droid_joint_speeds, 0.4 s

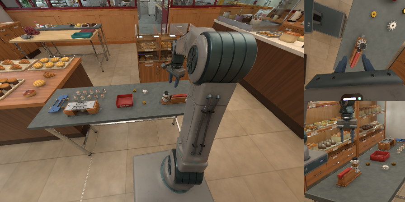R joints 11 13 0 99 0 69 56, 510 -85 219, -1 0 -100, 92 40 -1, 46. Torso joints 466. Base. Camera 2 138 636, 66 -11 -74, -16 -99 0

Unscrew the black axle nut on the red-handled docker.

[-0.16, 0.19, -0.04, -0.12, 0.01, -0.08, 0.70, 0.58, 0.000, 0.000, 0.000, 0.000]
